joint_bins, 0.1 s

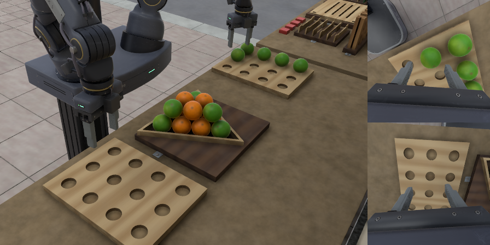R joints 11 17 -10 107 -21 51 -16, 400 -361 168, 0 0 -100, -15 99 0, 70. L joints 38 17 -7 116 -21 36 -58, 299 452 99, 0 -1 -100, 49 87 -1, 70. Torso joints 542. Base. Camera 952 -806 701, -48 66 -58, 79 61 3

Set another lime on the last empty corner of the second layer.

128 128 128 128 128 128 128 161 128 128 128 128 128 128 128 161 128 128 128 128
